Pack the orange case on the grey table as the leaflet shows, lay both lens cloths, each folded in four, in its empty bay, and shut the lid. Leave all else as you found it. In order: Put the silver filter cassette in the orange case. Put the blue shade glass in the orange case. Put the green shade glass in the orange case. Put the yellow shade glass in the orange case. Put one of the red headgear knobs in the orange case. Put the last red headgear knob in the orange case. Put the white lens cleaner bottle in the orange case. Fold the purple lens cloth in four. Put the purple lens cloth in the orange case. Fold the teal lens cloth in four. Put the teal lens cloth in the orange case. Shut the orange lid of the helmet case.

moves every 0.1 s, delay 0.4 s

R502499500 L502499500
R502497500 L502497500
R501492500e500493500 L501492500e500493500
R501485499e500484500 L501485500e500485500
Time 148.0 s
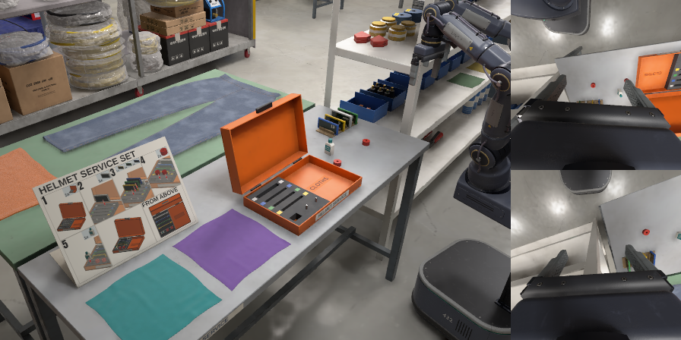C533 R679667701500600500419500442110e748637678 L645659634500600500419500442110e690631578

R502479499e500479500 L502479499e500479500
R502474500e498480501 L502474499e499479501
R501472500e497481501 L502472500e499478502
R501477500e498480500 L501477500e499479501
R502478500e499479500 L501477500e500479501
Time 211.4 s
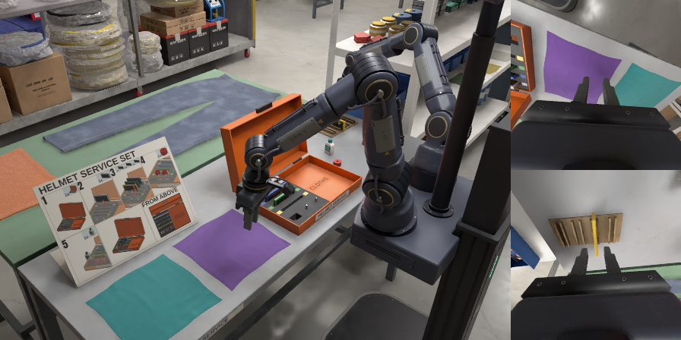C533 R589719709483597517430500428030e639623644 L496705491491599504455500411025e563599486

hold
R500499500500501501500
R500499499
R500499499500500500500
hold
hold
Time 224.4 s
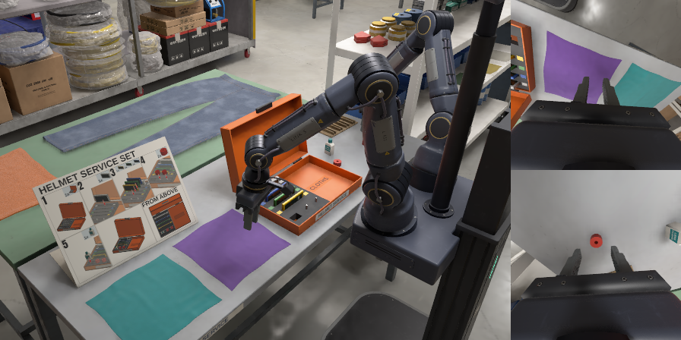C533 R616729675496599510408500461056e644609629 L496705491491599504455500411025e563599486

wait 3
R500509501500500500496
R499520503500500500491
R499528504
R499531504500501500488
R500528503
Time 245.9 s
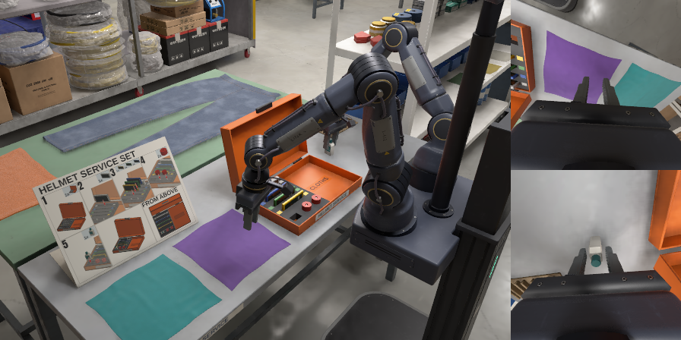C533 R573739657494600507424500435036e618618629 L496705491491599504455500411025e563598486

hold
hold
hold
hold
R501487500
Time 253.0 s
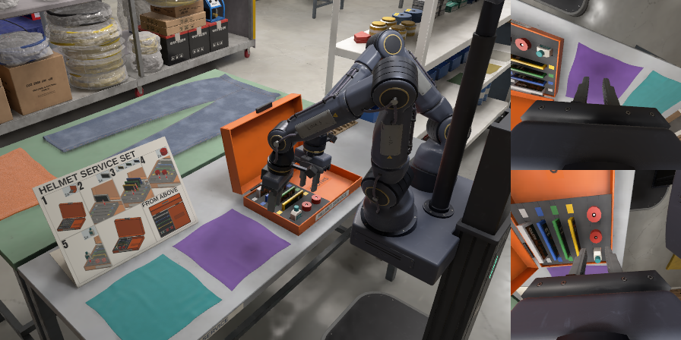C533 R544718557493600493575501434034e600615599 L512704510491599504455500411025e573598479

hold
B500502500
B500507500
B500515500
B500524500
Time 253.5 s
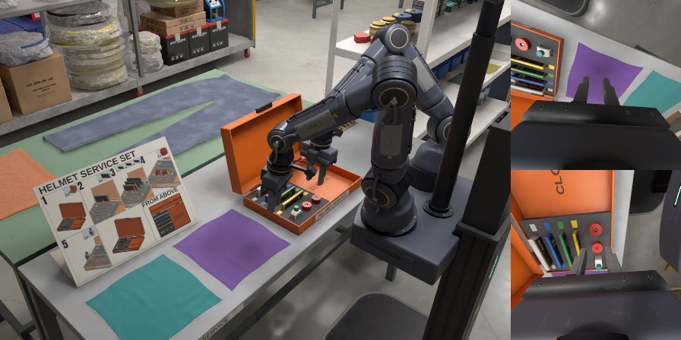C533 R547717561493600493575500434034e603613602 L512704509491600504455500411025e573598479

B500532499
B500539499
B500546500
B500553500
B500556499
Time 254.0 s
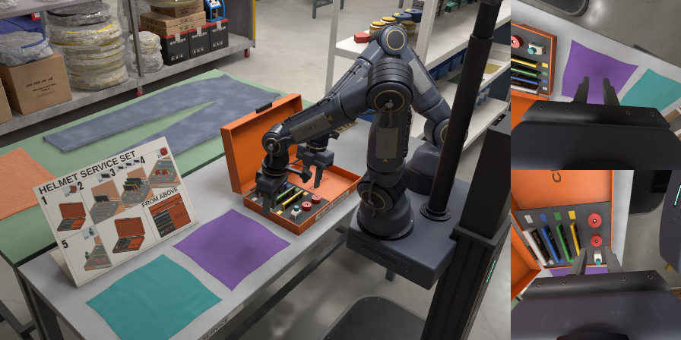C533 R541717554493600493575500434034e597613594 L506704503491599504455500411025e567598472

B500563499
B500565500
B500569499
B500571499
B500571499
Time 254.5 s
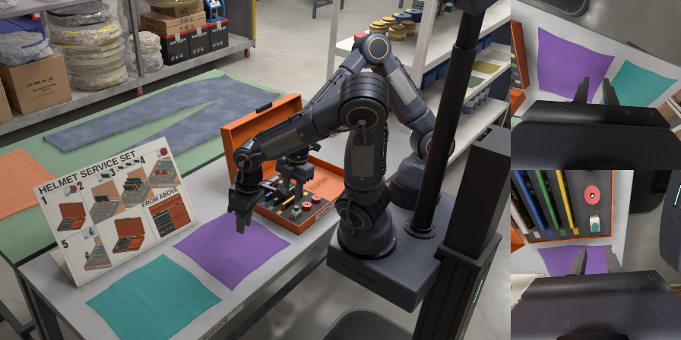C533 R524717535493600493575500434034e583613578 L489704484491599504454500411025e552598456

L502499501 B500572499
B500571499
B500568500
B500565500
B500563499
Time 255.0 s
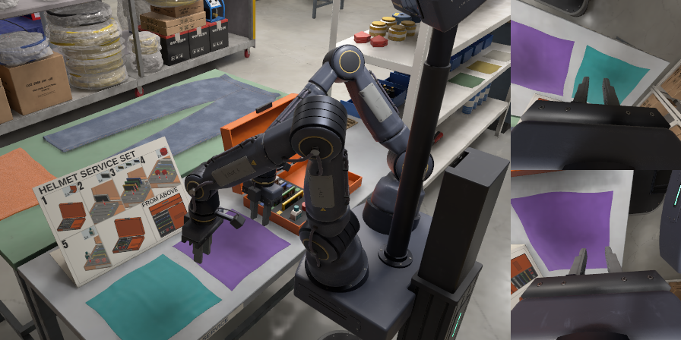C533 R497717504493600493575500434034e553613544 L461704453491599504454500411025e522598422

B500558499
B500553500
B500547500
B500539499
B500532499
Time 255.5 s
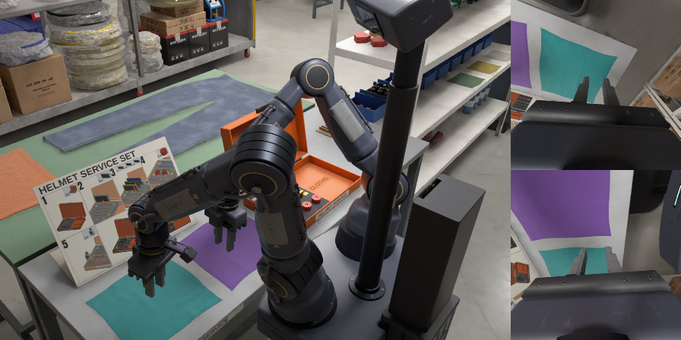C533 R476717481493600493575500434034e535613523 L440704430491600505454500411025e504598401

B499524500
B499516500
B500509500
hold
hold
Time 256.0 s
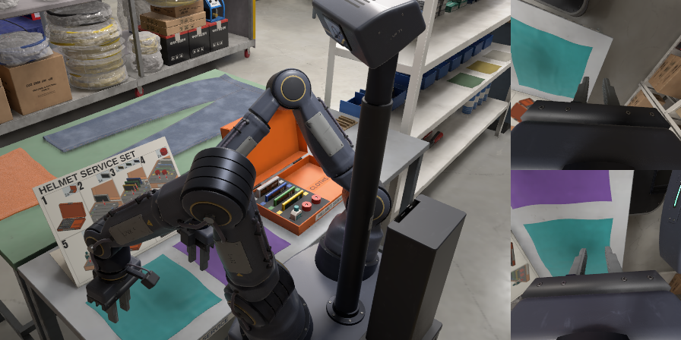C533 R461717465494600493575500433034e519613506 L426704413491600505454500411025e488598383

hold
hold
hold
hold
hold
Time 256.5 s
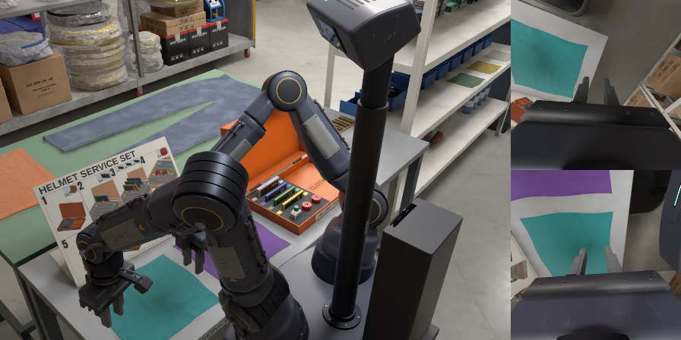C533 R460717462493600493575500433034e516613502 L424704411491600504454500411025e485598380

R507499510 L505499508500504500500
R512499523501500500503 L508500516499509500503
R519501537501500499500 L512503525499515500500
R523503546501500498500 L515505530499518500505
R525504549 L516506532499519500500
R526505551502501499500 L516507532499519500500
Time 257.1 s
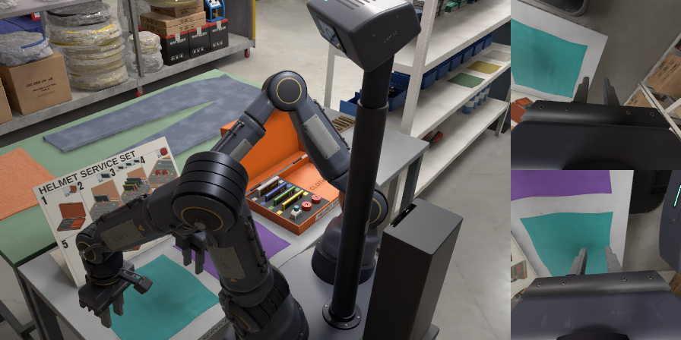C533 R460717463494600493575500434034e517612503 L424704412491600505452500412025e485598380

R526505551502501499500 L516507532499519500500
R526504550502500498500 L516506532499519500504
R527505551502500498500 L516506533499520500500
R526505549 L515507532499519500500
R525504550501501499500 L515507532499519500500
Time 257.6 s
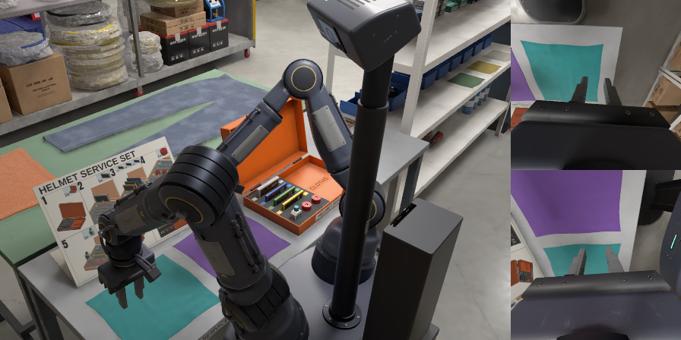C533 R471719487495600495574500433037e529610515 L431707428493600505427498432030e480598385

R525504550502501498500 L515506532500519499500
R525507548 L515506531500519499500
R522509544502500499500 L515507532499519500503
R515515529 L515507531499519500500
R508519514 L515507531499519500500
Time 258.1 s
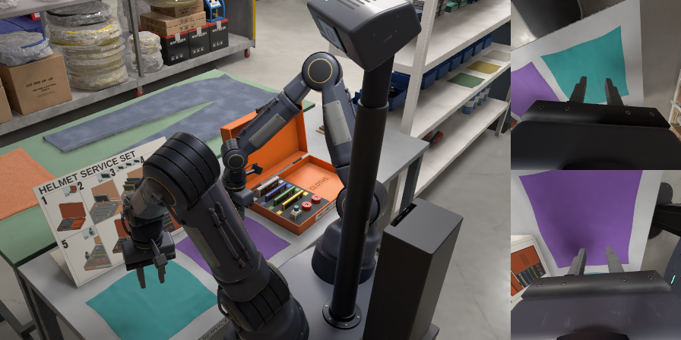C533 R484722515498600498574500433037e542609525 L439711445495600504408497462034e472598395

R503514504 L515507531499519500500
L515507531499519500500
L515506532500519500500
L515506532500519499500
L515507530499519499500
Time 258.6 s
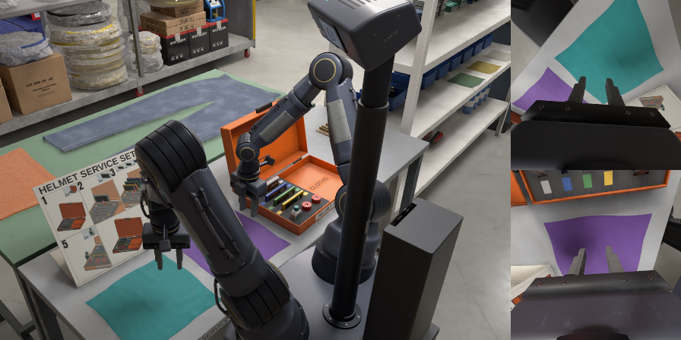C533 R493729533499600500574500432037e547612531 L446715463497600504400497497037e465600409

L515507531499519500500
L515507531499519500500
L515507531499519500500
L514509531499519500500
L514512529500518500500
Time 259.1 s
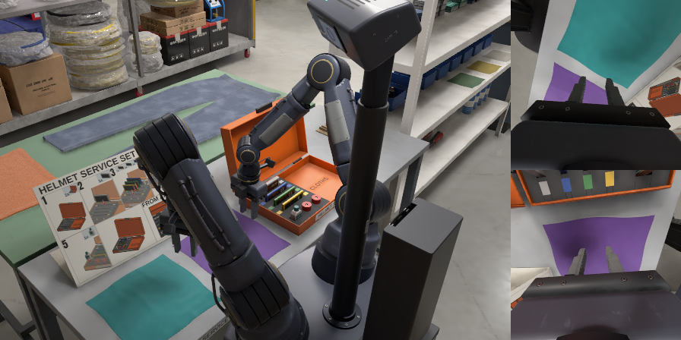C533 R494730534499600500574500432037e546613531 L454719480499600502405499532037e461604424

L510517521500513500500
L505520510500507500500
L502514504
hold
hold
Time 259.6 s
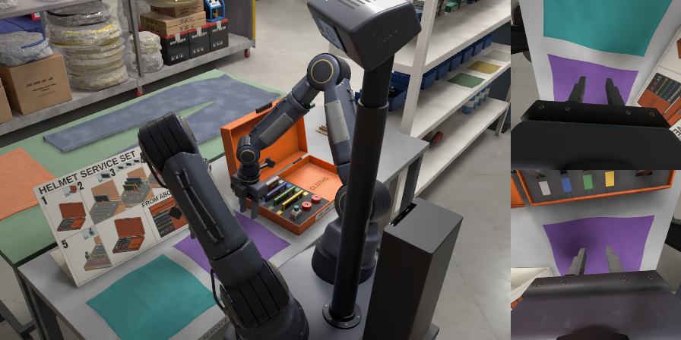C533 R494730534499600500574500432037e546613531 L462725498500600500424500565037e458613442

hold
hold
hold
hold
R500500499 L500499498
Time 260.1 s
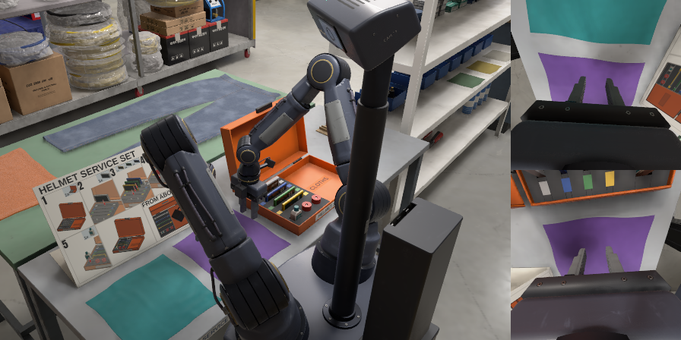C533 R494730534499600500574500432037e546613531 L462730500500600500427500568037e458615445

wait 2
R500499499
hold
R500501499 L501501499
R503510500500501499500 L503510500500501500500
R506520501 L504521502
R507529502500501500500 L505530503500501500500
R507533502500501500500 L506534503
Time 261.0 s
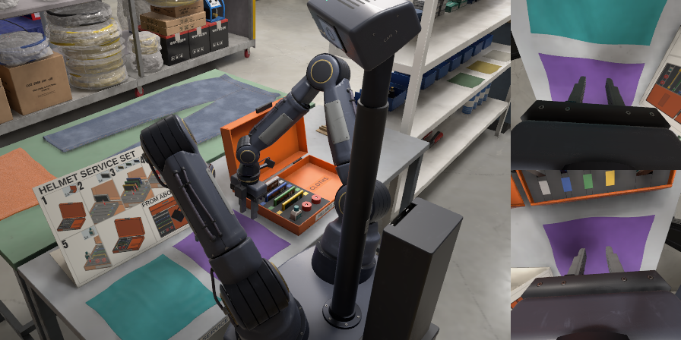C533 R493730534499600500574500432037e546613531 L462730500500600500426500568037e458615445

R505529501 L504529502
R502519499 L502520500
R501509498 L501510499
R501503499
hold
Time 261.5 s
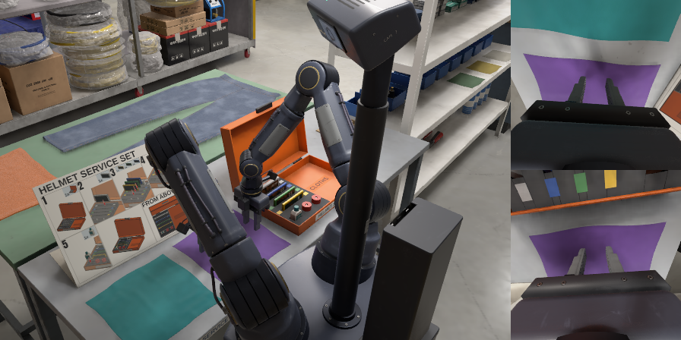C533 R496743535501600499572499431037e540618535 L465743501500600499427500569037e457622453

R501501499500500500490 L500501499500500500490
R501501499500500500490 L500501499500500500490
R501501499500500500490 L500501499500500500490
L500501499500500500490
R501501499500500500490 L500501499500500500490
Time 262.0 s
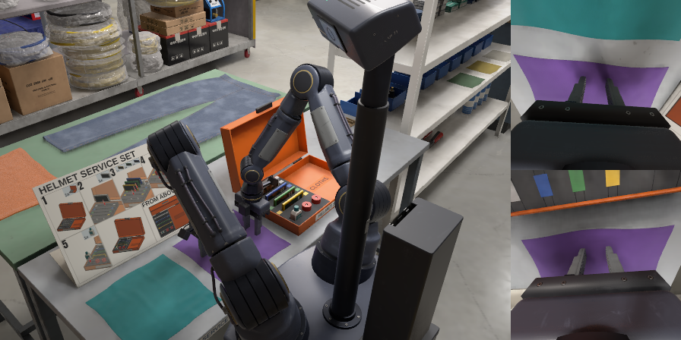C533 R496747535500600500572500431037e536621536 L465747502500600500427500569037e457625456

R501501499500500500490 L500501499500500500490
R501501499500500500490
R501501499500500499490 L500501498500500500490
R500501499500500499490 L500501498500500500491
R500501499500500500491 L500501498500500500495
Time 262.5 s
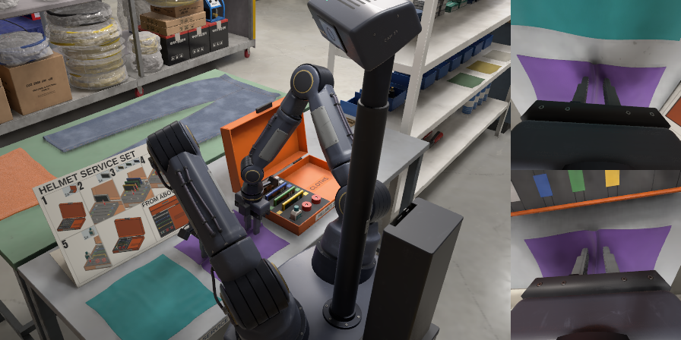C533 R496747535500600500572500431027e537621536 L465747502500600500427500569027e457625456

R501501499500500500494
L500501499
R501501499500500500495
hold
hold
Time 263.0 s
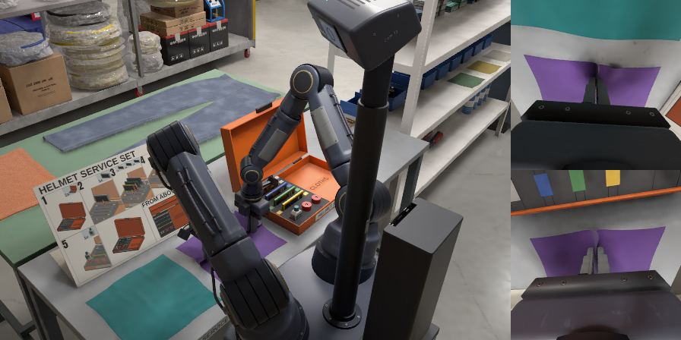C533 R496747535500600500573500431002e536621536 L465747502500600500428500569002e457625456

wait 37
R499490501 L499490500
R497477503 L497478502
R494466505 L494467505
R492461507 L491461507
R488461511 L488460511
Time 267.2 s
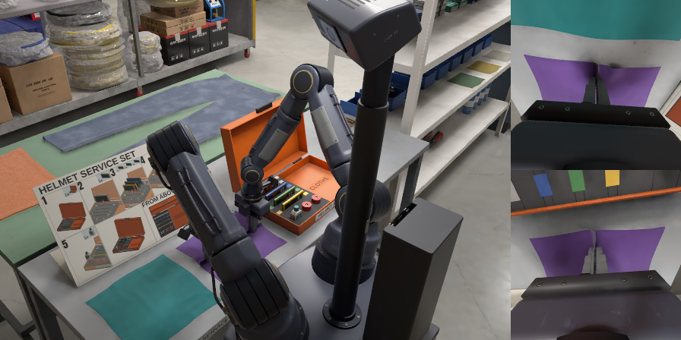C533 R496746535500600500573500431002e537620536 L464746502500600500428500569002e457624455

R486463513 L486463513
R486467513 L487467513
R490473509 L490473509
R499489500 L499488500
R508504492 L508504491
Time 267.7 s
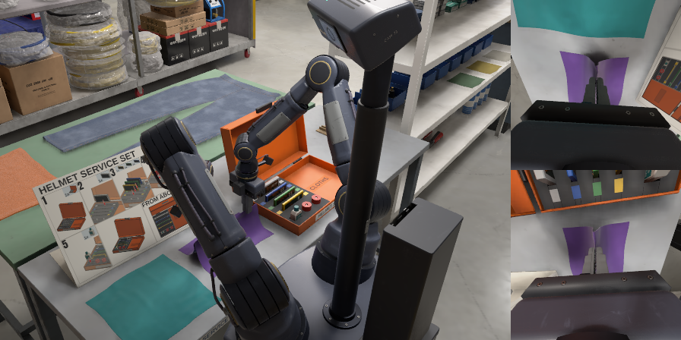C533 R492728539500600500573500431002e546614533 L460728506500600500427500569002e457618448

R518509483 L517510483
R523508477 L523508477
R526507474 L526507474
R525509475 L525509475
R524514476 L524514476
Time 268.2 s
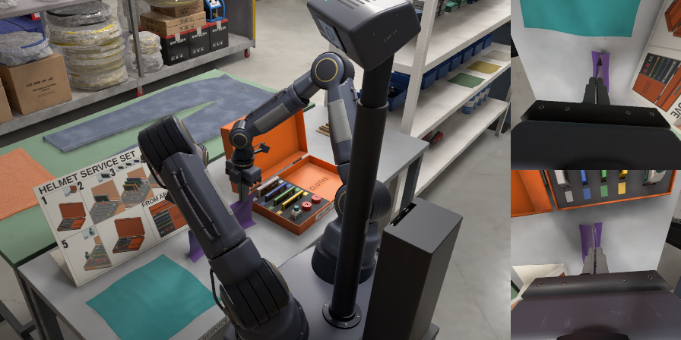C533 R490722540500600500573499431002e549612531 L459722507500600500428500569002e457616444

R522518478 L522519478
R520522480 L520523480
R519525481 L519525480
R519526481 L519526481
R519526481 L518526481
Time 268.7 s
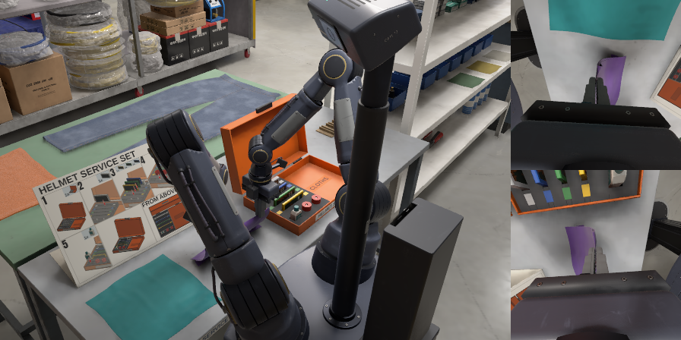C533 R504728528500600500572500431002e553608527 L472728495500600500427500569002e461611442

R517523483 L517523483
R514519486 L514518486
R508510492 L508510492
hold
hold
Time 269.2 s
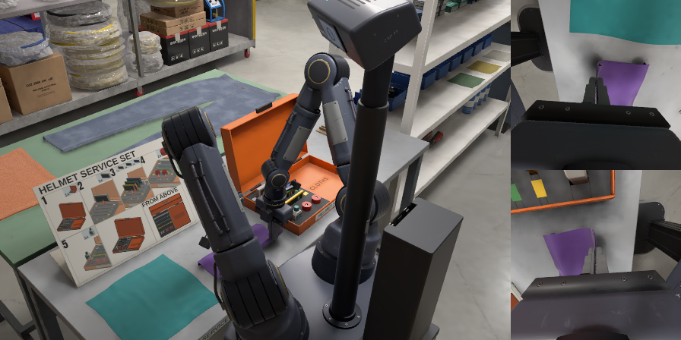C533 R514741518500600500573499431002e544610527 L482741485500600500427500569002e467613450

hold
R500500499500500500518 L500500499500500500518
hold
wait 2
L501499499
hold
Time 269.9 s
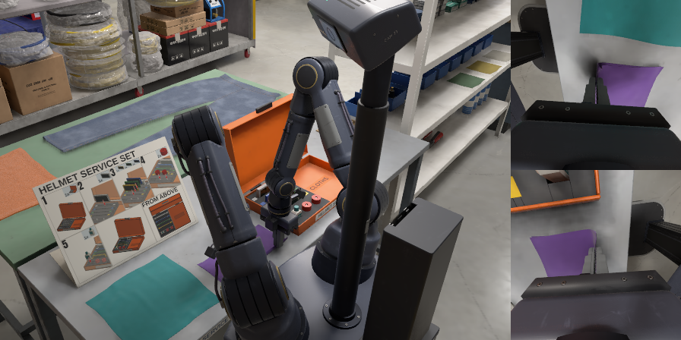C533 R517745515500600500573500431002e537612525 L485745482500600500427500569002e471615454

R503495497 L503496497
R508488493 L507489493
R508479491501503500500 L506479490
R502473493500507500500 L498469492
R495474496500511500503 L483470489500500500503
